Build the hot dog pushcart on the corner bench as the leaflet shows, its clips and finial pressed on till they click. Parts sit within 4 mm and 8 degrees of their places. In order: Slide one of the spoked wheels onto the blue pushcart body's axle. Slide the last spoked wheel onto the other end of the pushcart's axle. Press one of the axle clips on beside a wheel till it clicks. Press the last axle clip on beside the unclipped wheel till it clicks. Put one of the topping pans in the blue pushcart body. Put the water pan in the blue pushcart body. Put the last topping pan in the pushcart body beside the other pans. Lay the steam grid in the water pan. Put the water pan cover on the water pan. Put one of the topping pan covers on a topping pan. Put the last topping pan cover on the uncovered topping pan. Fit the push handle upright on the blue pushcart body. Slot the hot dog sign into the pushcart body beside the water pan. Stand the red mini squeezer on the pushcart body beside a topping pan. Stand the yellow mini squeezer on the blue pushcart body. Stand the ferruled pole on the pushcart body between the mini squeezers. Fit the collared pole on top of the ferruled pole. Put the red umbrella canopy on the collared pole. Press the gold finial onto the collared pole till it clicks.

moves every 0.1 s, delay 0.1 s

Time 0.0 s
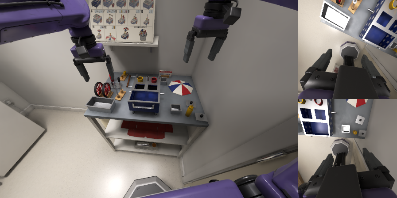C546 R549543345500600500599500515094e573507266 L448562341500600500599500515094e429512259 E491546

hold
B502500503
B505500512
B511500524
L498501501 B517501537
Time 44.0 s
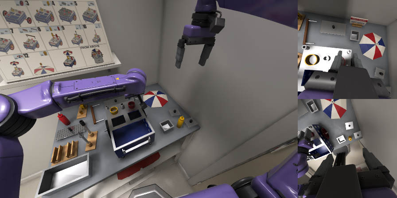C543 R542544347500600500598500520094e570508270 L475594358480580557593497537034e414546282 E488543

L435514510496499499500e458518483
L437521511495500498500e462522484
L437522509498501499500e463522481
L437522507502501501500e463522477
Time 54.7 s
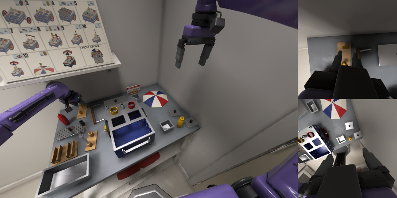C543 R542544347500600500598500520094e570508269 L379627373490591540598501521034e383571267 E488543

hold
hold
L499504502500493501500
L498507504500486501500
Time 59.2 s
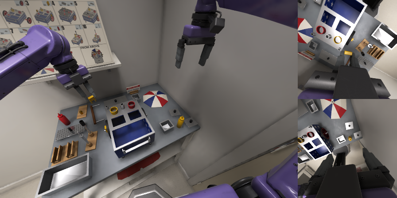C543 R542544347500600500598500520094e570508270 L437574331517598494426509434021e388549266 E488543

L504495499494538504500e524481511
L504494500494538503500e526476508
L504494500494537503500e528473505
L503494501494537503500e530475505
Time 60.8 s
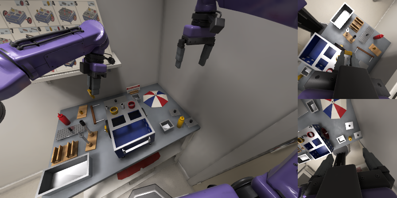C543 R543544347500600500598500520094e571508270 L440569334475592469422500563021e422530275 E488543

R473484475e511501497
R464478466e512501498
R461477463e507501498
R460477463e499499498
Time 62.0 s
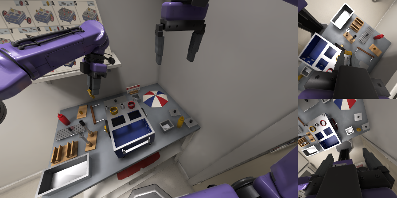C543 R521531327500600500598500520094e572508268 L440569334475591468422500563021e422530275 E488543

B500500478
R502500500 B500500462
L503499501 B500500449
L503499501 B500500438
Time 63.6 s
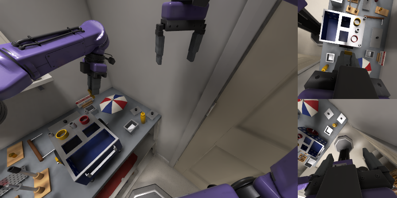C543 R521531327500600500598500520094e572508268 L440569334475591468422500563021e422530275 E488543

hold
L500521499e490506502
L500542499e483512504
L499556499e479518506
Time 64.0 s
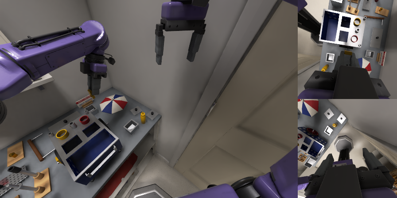C543 R521531327500600500598500520094e571508268 L440571334475591468422500562021e421530275 E488543

L499555500
L500549500501500500500
L501543500
L501540500
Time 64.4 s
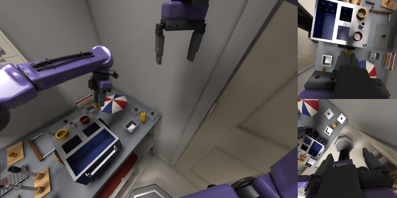C543 R521531327500600500598500520094e572508268 L440590334474591468422500563021e415537277 E488543

L500540500
L500540500
L500540500
L500540500
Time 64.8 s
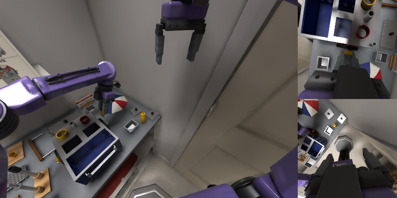C543 R521531327500600500598500520094e572508268 L440605334474591468422500563021e411544280 E488543

L500537499e492523507
L500526499e494517505
hold
L500503500
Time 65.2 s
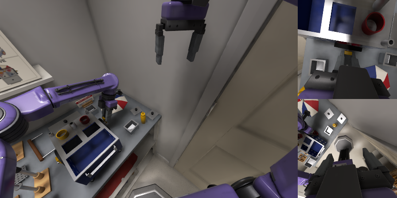C543 R521531327500600500598500520094e572508268 L440618334474591468422500563021e409552283 E488543

hold
hold
hold
L499502500
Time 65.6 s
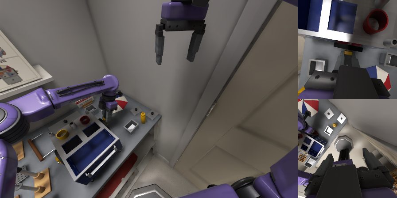C543 R521531327500600500598500520094e572508268 L440619334474591468422500562021e408552283 E488543

L498504499
L499506499
L500506499
L500507499
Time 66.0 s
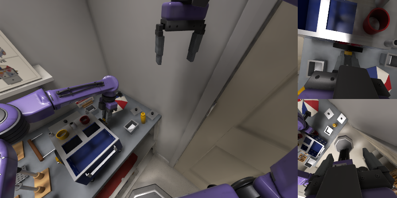C543 R521531327500600500598500520094e572508268 L439621334474591468422500562021e408553283 E488543

L500507500
L500507500
L500506500
L500506500
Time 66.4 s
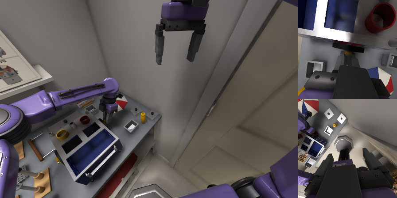C543 R521531327500600500598500520094e572508268 L439623334474591468422500562021e408554283 E488543

L500507499
L501507499500499499500
L501507499
L501507499
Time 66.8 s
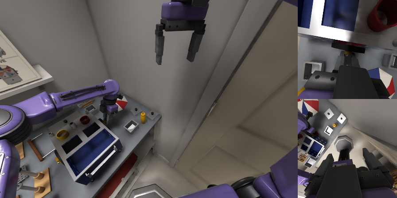C543 R521531327500600500598500520094e572508268 L439626334474591469422499562021e408555283 E488543

L501507499
L501509499
L501511499
L500500501500500500500
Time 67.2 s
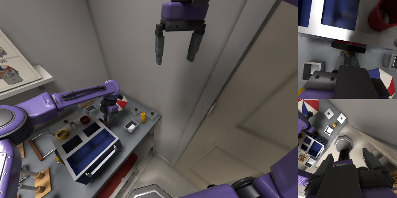C543 R521531327500600500598500520094e572508268 L439626334474591468422499562021e408556284 E488543

L501500500
L501500500500500499500
hold
hold
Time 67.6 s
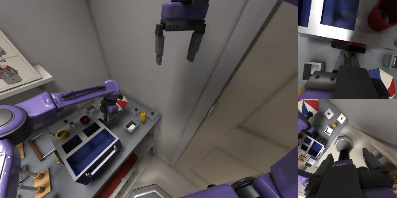C543 R521531327500600500598500520094e572508268 L439626334474591468422500562021e408556284 E488543

hold
L501500500501500500510
L501500499501500500506
hold
hold
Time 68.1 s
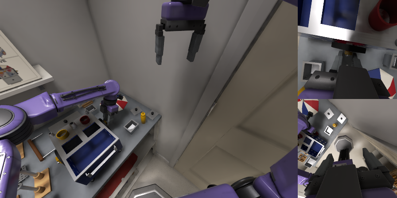C543 R521531327500600500598500520094e572508268 L440626334474591468422500562027e408556284 E488543

L500499500
L504489502500500499500
L509476504
L525477503503500498500
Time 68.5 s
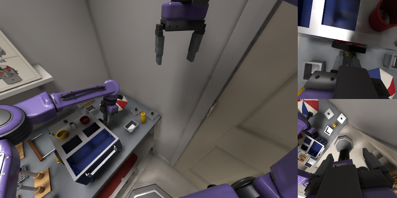C543 R521531327500600500598500520094e572508268 L440625334475592469422500562027e408555283 E488543

L543489500506499496500
L556502496508499494500
L559508496508499493487e514503507
L560510496508499493500e515506508
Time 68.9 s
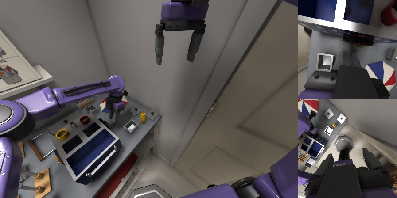C543 R521531327500600500598500520094e572508268 L452620334479594474421500562027e413552285 E488543

L559510496508499493500e517508509
L544507497507500495500e513505506
L524503498504500497500e507502503
hold
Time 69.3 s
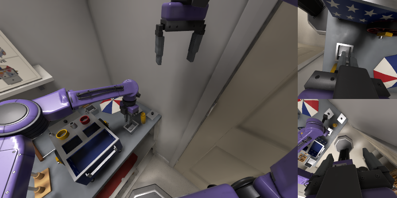C543 R521532327500600500598500520094e572508268 L473623333486598483421500561014e419554287 E488543

hold
L499501500
hold
hold
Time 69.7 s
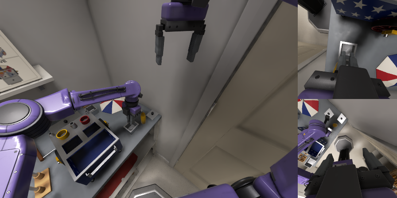C543 R521532327500600500598500520094e572508268 L475624332487598484421500561014e419554287 E488543

hold
hold
L499512500
L499523500
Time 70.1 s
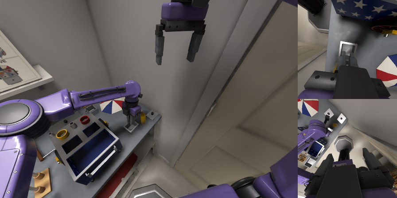C543 R521532327500600500598500520094e572508268 L475624332488598484421500561014e419554287 E488543

L498528499
L498525499
L498520499
L499515499
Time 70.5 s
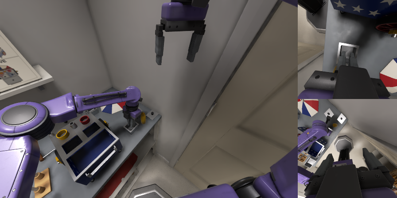C543 R521532327500600500598500520094e572508268 L474632332487598484421500561014e419558288 E488543

L500508499
L500503500500501500516
hold
L500500500
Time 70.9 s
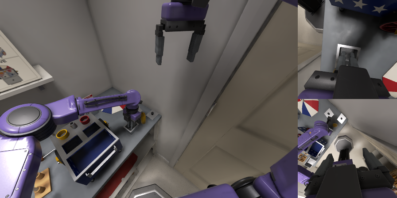C543 R521532327500600500598500520094e572508268 L474636332487598484421500561027e419560289 E488543

hold
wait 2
L496481498500500500511
L492462496
L487446494e486472486
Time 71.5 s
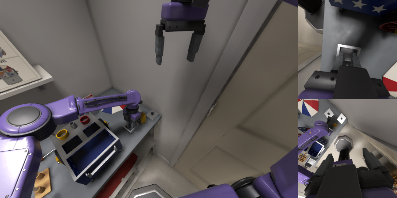C543 R521532327500600500598500520094e572508268 L473635332487598484421500562027e418559289 E488543

L485442491e485471484
L482441490e485471482
L481441491
L477443489
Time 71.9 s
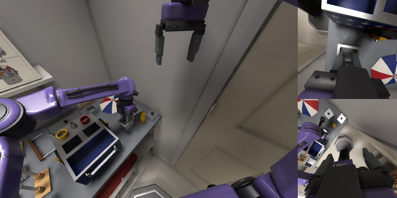C543 R521532327500600500598500520094e572508268 L468615329488598484421500562029e413548283 E488543

L473447487
L464458482
L456471478
L449488475
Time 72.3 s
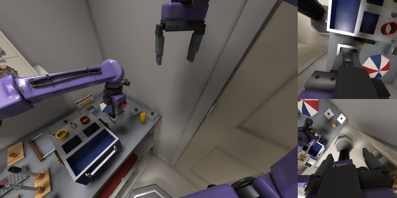C543 R521532327500600500598500520094e572508268 L459596325488598485421500562029e406539274 E488543

L446501474e456509467
L446513474
L450518475499501500500
L466514483
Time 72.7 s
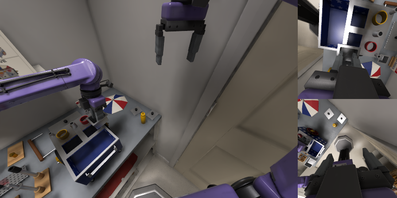C543 R521532327500600500598500520094e572508268 L440595316488598485421500562029e391540262 E488543

L484507491
L496502497499500501500
hold
hold
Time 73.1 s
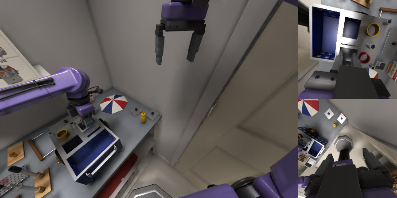C543 R521531327500600500598500520094e572508268 L432599312488598484422500562029e384544257 E488543

hold
hold
hold
L501501500
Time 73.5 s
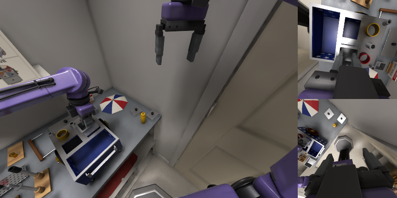C543 R521532327500600500598500520094e572508268 L432599312487598484422500562029e385544257 E488543

L501503501
L500505501
L500506501
L500507500
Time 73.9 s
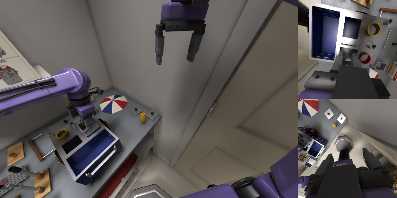C543 R521532327500600500598500520094e572508268 L432600312487598484422500562029e384544257 E488543

L500507500
L500506499
L500506500
L500506500
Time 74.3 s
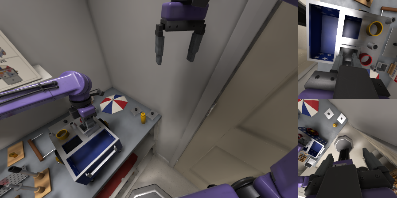C543 R521532327500600500598500520094e572508268 L432602312487598484422500562029e384545257 E488543

L500507500
L500507500
L500507500
L500506500
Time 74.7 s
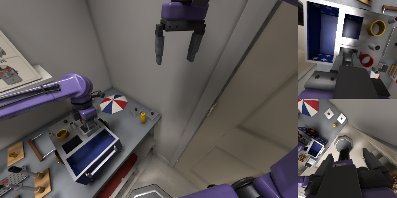C543 R521532327500600500598500520094e572508268 L432605312487598484422500562029e384546258 E488543

L500506499
L500506499
L500506500
L500507500
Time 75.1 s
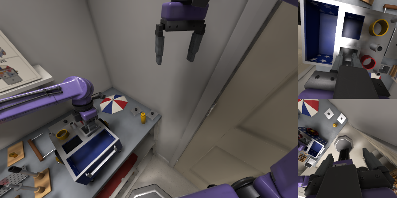C543 R521532327500600500598500520094e572508268 L432607312487598484422500562029e383547258 E488543

L500507500
L500507500
L500506500
L500506500
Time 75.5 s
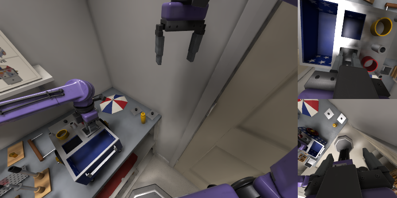C543 R521532327500600500598500520094e572508268 L432610312487598484422500562029e383549258 E488543

L501506500
L501505500
hold
hold
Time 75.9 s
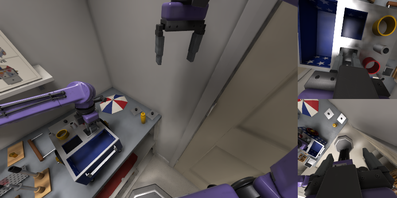C543 R521532327500600500598500520094e572508268 L432612312487598484422500562029e383549259 E488543

hold
L500501500500500500490
hold
hold
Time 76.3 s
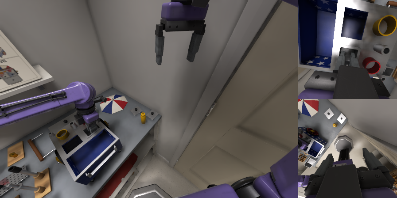C543 R521532327500600500598500520094e572508268 L432612312487598484422500562019e383549259 E488543

hold
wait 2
L501487501
L501474502
L502464502
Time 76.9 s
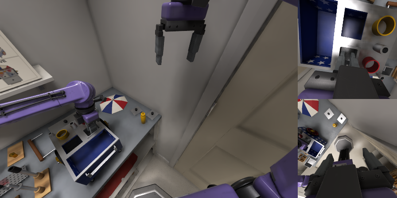C543 R521532327500600500598500520094e572508268 L432610312487598484422500562019e383549259 E488543

L502461501e507484497
L501458501
L500457500
L500469500
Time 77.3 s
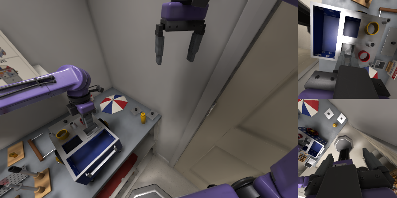C543 R521532327500600500598500520094e572508268 L432595313487598484422500562019e385543257 E488543

hold
hold
hold
hold
